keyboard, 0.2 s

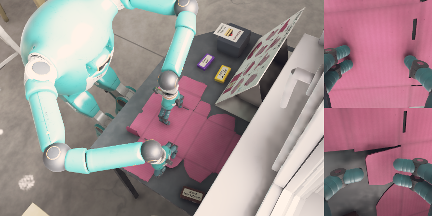R -106 1162 441, 13 97 20, 51 -24 82, 38, tips 0 -28 129, 12 28 131, -12 28 131. L -81 1166 658, 0 100 -1, 63 1 77, 77, tips 0 48 145, 12 -48 146, -12 -45 146. Base. Camera 1185, -9 86 51, 99 11 0

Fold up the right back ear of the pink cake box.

R> d5 f10 w10 L> x2
